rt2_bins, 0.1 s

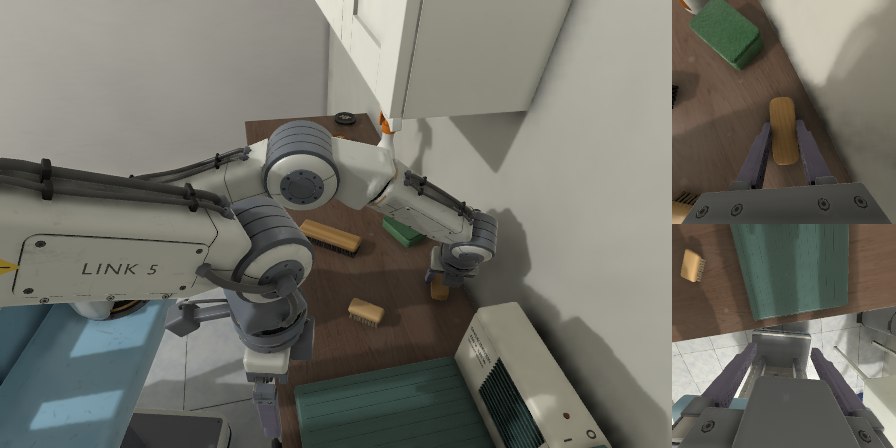R 570 4 203, 0 0 -100, 0 -100 0, 80. L 852 334 25, 4 39 -92, 99 -11 0, 33. Camera 625 -213 683, 0 73 -69, 100 4 5

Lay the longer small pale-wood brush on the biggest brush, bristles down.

0 128 128 128 128 128 128 0 128 128 131 128 128 128 181
